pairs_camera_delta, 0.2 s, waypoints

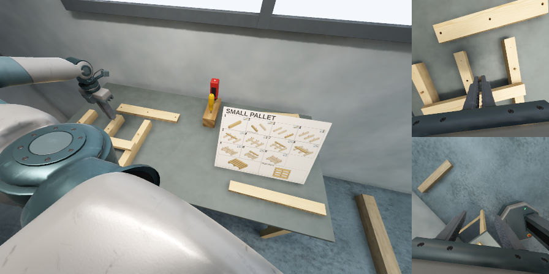R 657 351 301, 0 59 81, -88 39 -28, 76. L -478 -105 810, 1 59 81, 94 27 -21, 6. Base. Head 37 54. Camera 729, 0 -59 -81

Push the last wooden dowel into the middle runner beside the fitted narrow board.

R: position x=+0 y=+0 z=+0 | L: position x=-52 y=+22 z=+17 rotation rx=+0.2 ry=-3.7 rz=-4.1 grip=-6 | base forward=+0 left=+0 turn_left=+0.0
